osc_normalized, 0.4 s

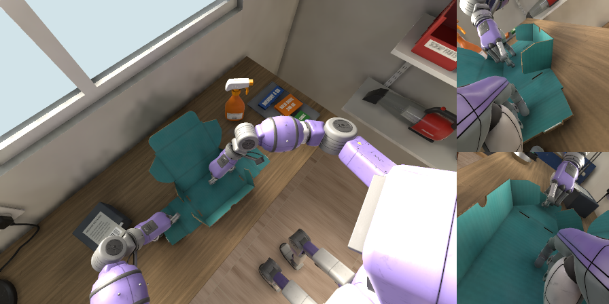R 546 52 811, 1 0 -100, 8 100 0, 41, tips 15 8 117, 15 85 118, 6 43 74, -10 40 66. L 524 316 800, 1 -9 -100, -9 99 -9, 30, tips 16 -16 107, 16 -78 107, 6 -44 74, -10 -40 66. Base. Camera 359 191 1577, 30 -27 -92, -64 -77 1

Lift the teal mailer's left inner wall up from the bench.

[0.000, 0.000, 0.000, 0.000, 0.000, 0.000, 0.08, 0.000, 0.000, 0.000, 0.000, 0.000, 0.000, 0.000, 0.000, 0.000, 0.000, 0.000, 0.000, 0.002, -0.096, 0.017, 0.000, 0.000, 0.000, 0.38, 0.000, 0.000, 0.000, 0.000, 0.000, 0.000, 0.000, 0.000, 0.000, 0.000, 0.000, 0.000, 0.000, 0.000, 0.000]
